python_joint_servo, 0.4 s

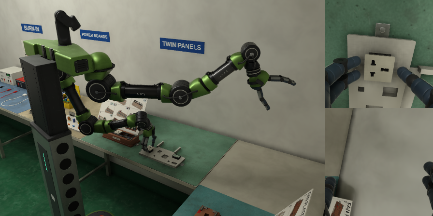R joints 50 82 49 0 -116 0, 597 -841 1367, 52 -63 -58, 37 -45 81, 126, tips 0 -75 146, 12 73 146, -12 74 147. L joints -53 13 94 -35 -89 -119, 424 -133 864, -3 0 -100, 97 23 -3, 54, tips 0 36 146, 12 -35 147, -12 -35 147. Torso joints 639. Base. Camera -551 -1365 1831, 61 68 -41, 74 -67 -2
right.servo_j([0.876, 1.424, 0.852, 0.000, -2.021, 0.002])
right.gripper.move(0.126)
right.move_thumb(0.000, -0.075, 0.146)
right.move_index(0.012, 0.073, 0.146)
right.move_middle(-0.012, 0.074, 0.147)
left.servo_j([-0.922, 0.230, 1.643, -0.607, -1.561, -2.083])
left.gripper.move(0.054)
left.move_thumb(0.000, 0.036, 0.146)
left.move_index(0.012, -0.035, 0.147)
left.move_middle(-0.012, -0.035, 0.147)
torso.move(0.639)
base.move(0.000, 0.000, 0.000)

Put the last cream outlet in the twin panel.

right.move_index(0.012, 0.074, 0.146)
left.servo_j([-0.922, 0.227, 1.638, -0.607, -1.552, -2.077])
left.gripper.move(0.044)
left.move_thumb(0.000, 0.028, 0.146)
left.move_index(0.012, -0.026, 0.147)
left.move_middle(-0.012, -0.027, 0.147)
